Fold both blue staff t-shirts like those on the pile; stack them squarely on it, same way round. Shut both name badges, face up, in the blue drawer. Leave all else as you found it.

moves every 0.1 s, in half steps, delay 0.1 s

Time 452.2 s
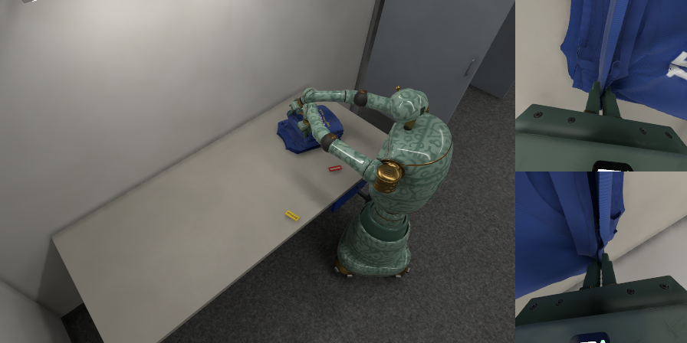C550 R542855660449583522422465448005e641805634 L564855610498600507591499541007e582793536

R525498524 L526498522 B505514501
R524500521 L524498521 B505514501
R523498520 L523498520 B504513501
R520498517 L520498517 B503511501
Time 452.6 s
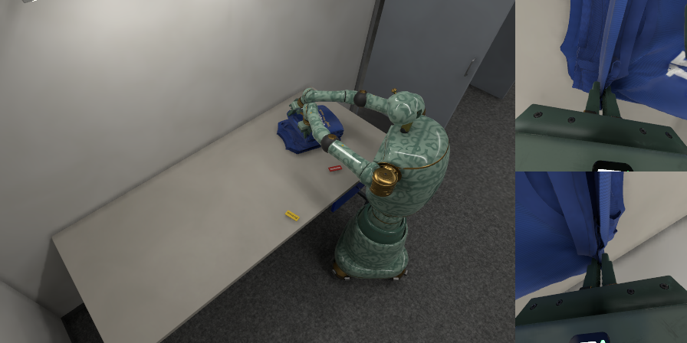C550 R542855660449583522421466449005e641806634 L564855610498600508592499540007e583794536

R519498514 L516498515 B503510501
R516500512 L515498514 B502509501
R510500510 L511500508 B502507501
R508498506 L509498504 B502504500
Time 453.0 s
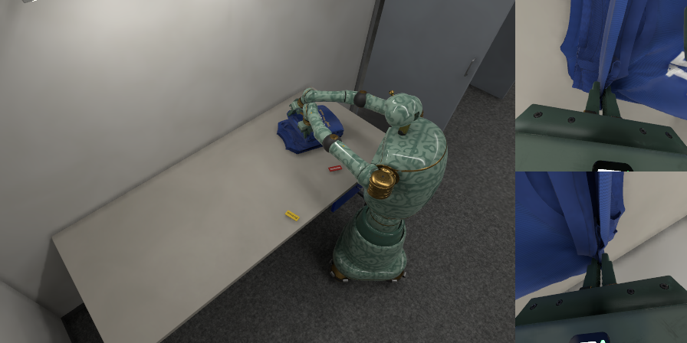C550 R542855660449583522421466449005e641806634 L564855610498600508591499541007e585794536

R506498505 L505498504 B501502500
hold
hold
hold
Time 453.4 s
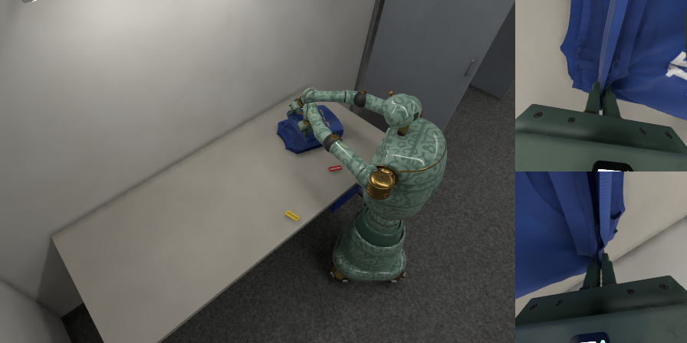C550 R542855660449583522421466449005e641806634 L564855610498600508591499541007e585794537

hold
hold
hold
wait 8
R498502499499502494500 L498504499504500501500
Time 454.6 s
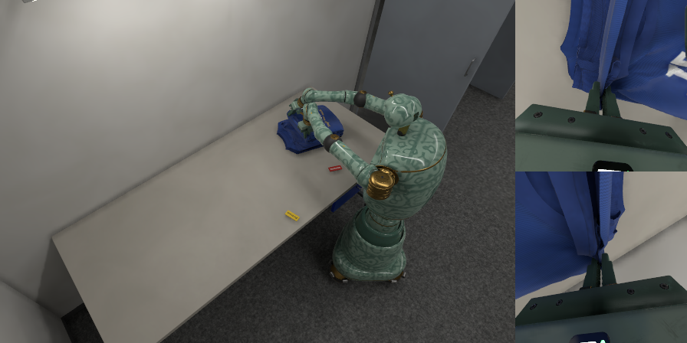C550 R542855660449583522421466449005e641806634 L564855610498600508591499541007e585794536

R498508499497504488500 L500508497510500500500
R495508496497506485500 L498510493513502500500
R495508496497506485500 L499510494513502500500
R497506498498504483500 L500510497513502500500
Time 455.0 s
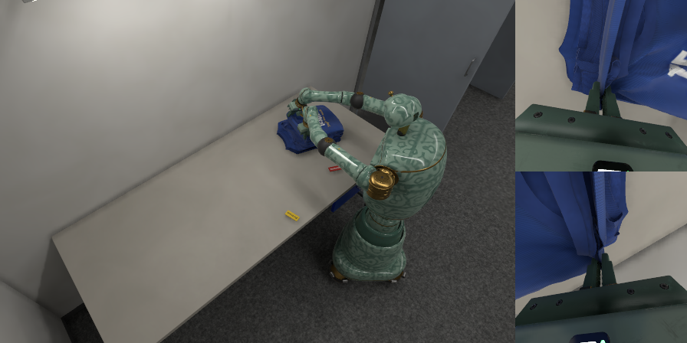C550 R541857660459589521416473453005e633804628 L564857610498599516592496540007e575795530

R498508496498504486510 L498510496513500500505
R495504494500502493506 L495508494
R491500496502500501512 L492502494500500500511
R490500497502500504500 L491498496
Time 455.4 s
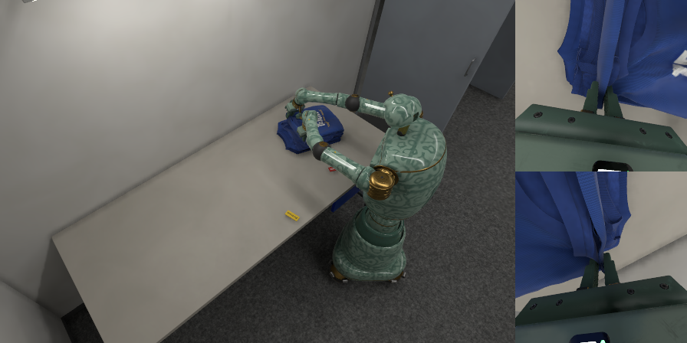C550 R540858659465591521414477454023e627802621 L562859609498598521592493539023e571796526

R489500494502500504512 L491498496497500500511
R488500493502500504500 L488500493
R488500493502500504511 L489500494499500502512
R489500494502498504500 L489500494498500503500
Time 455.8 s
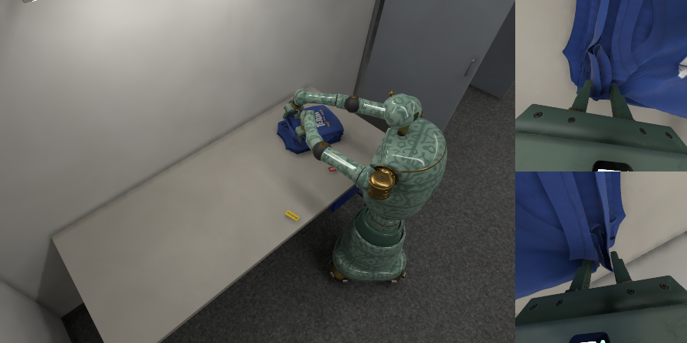C550 R537859658462590522415476454046e625803619 L560859608498598520592494539046e571796526

R491498496502498504500 L490498493
R495498496 L495498496
hold
hold
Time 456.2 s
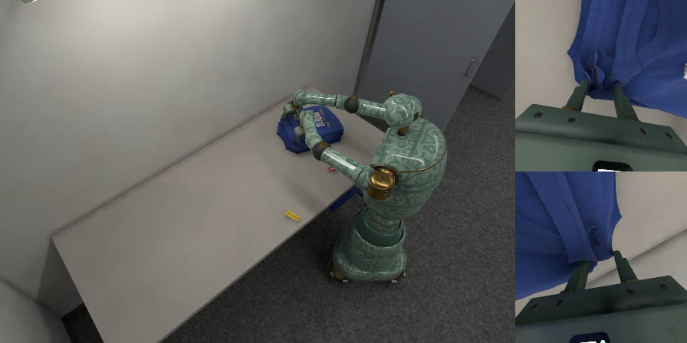C550 R536859657460589523416475453046e625803618 L558859607497598519592496539046e571796526

hold
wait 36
R493500492500500503500 L490500497
R485500486501498506500 L479504494499500502500
R482502484502498507500 L475506493
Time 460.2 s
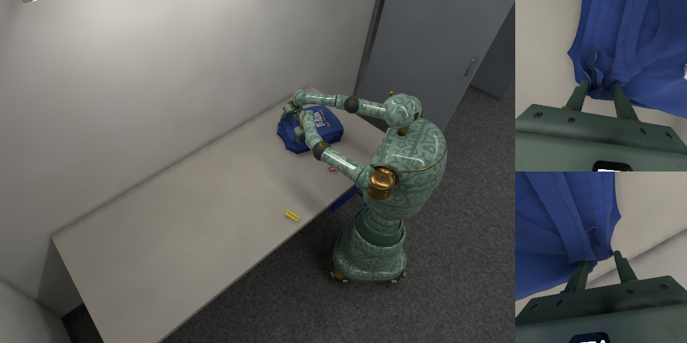C550 R535859656459588523416473453046e624803617 L557859607497598519592496539046e571796526

R482500484504498505500 L476504495500500503500
R482500484504498505500 L476504495
R481500483502498507500 L475504493502500504500
R481502485501498508500 L473504492
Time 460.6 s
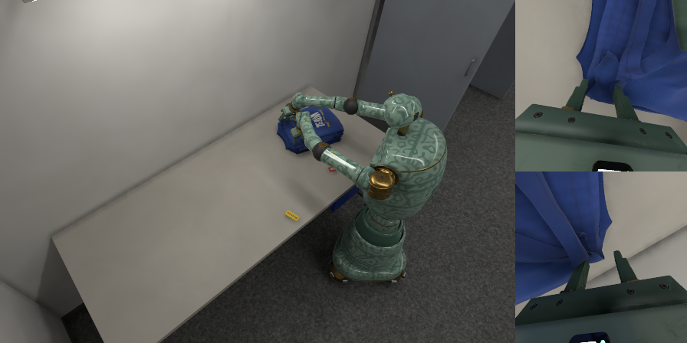C550 R531859653455586524418471451046e623804615 L551860606495598519592497539046e571797525

R479502484503498510500 L472504491500498503500
R478502483504498508500 L470504490502498504500
R478502483504498508500 L470502490502500504500
R478500483504498511500 L470502490
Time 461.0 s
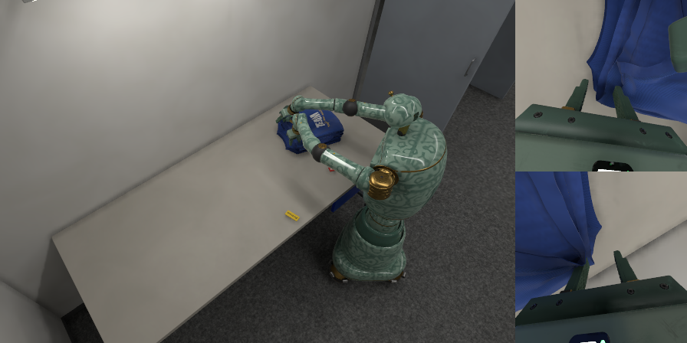C550 R526860650450583525421467449046e621805612 L545862604492598520592499540046e570798524

R479502484504496511500 L472502491500500503500
R480502487504496511500 L473502492502500504500
R479498484504498508500 L473498489502500504500
R486484482500500503500 L475480486499500502500
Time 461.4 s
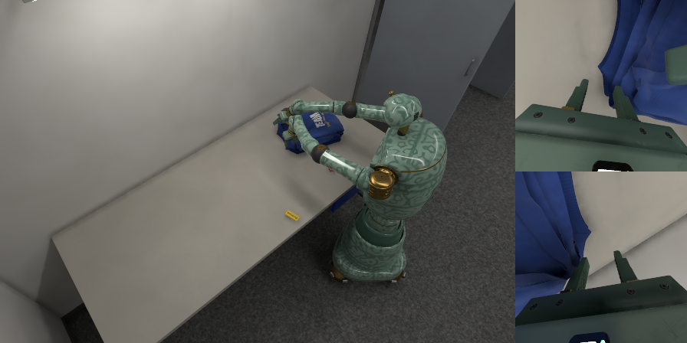C550 R521860646443578526424463446046e621806610 L539862602491597521592500540046e569799523

R493466480495500496500 L479460481497498500500
R499458479494500495500 L483450479496498499500
R500462477494500495500 L485454481496500499500
R500476487496500495500 L490472490
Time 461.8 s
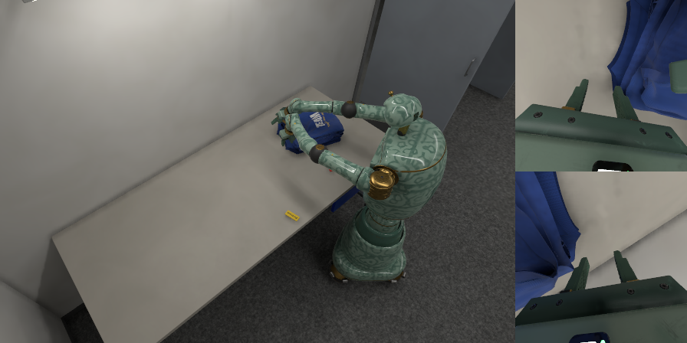C550 R519854642445580524424463447046e619802610 L534854598490598518591501541046e566794521

L498490496
R501498498
hold
hold
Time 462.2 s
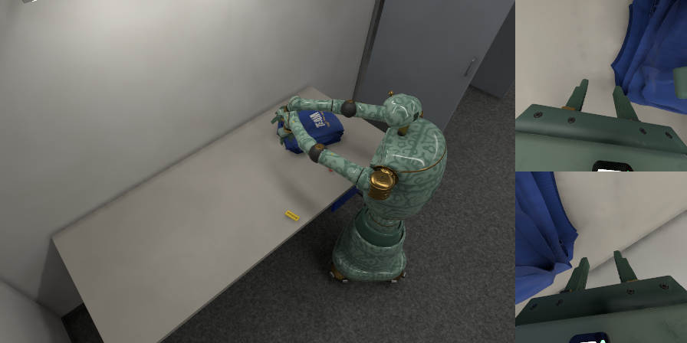C550 R519852641446581523423464447046e618801608 L533852597491598518591501540046e566794521

R518472499494508495500 L504486488496500499500e495484494
R537444498488516489500 L507474475492500497500
R547430501485518486500e525464547 L507466470492500497500
R548436499485518486500 L507468470494500498500
